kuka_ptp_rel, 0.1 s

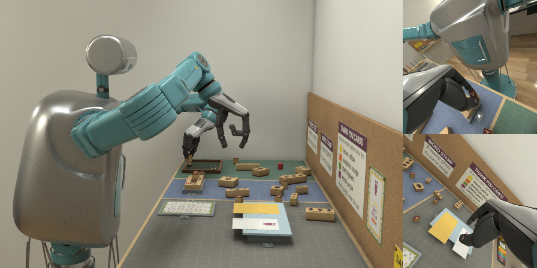R joints 138 65 -91 128 84 -97 75, 463 -283 1065, 0 0 -100, 96 -27 0, 17, tips 15 24 124, 16 69 126, 6 44 74. L joints 107 37 -86 97 133 -96 -64, 405 140 952, -19 18 -97, 69 73 0, 7, tips 15 -31 124, 15 -61 126, 7 -45 63. Torso joints 192. Base. Camera 183 -1416 1276, 17 97 -16, 99 -17 0

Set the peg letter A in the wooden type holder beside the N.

R: PTP_REL {A1 0.07, A2 0.00, A3 0.04, A4 -0.01, A5 0.06, A6 -0.05, A7 -0.01}
R: GRIP(17.7)
L: PTP_REL {A1 0.78, A2 -5.84, A3 -0.82, A4 -3.08, A5 -0.39, A6 -3.89, A7 -6.16}
L: GRIP(0.0)
